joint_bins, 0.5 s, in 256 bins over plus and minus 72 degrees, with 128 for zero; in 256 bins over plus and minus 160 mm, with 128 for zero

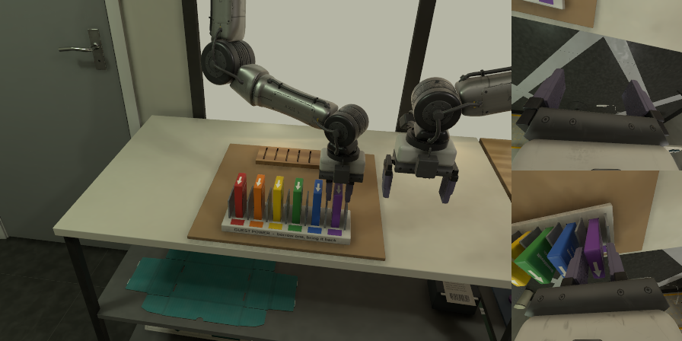R joints 11 3 -90 85 11 -83 -116, 123 95 113, 0 0 -100, -42 91 0, 32. L joints 1 60 -63 129 25 -73 -87, 181 269 224, 0 0 -100, -42 91 0, 94. Torso joints 650. Base. Camera 887 405 692, -69 -49 -54, -57 82 -1

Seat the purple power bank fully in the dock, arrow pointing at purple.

129 139 131 162 130 105 130 223 128 128 128 128 128 128 128 255 128 128 128 128
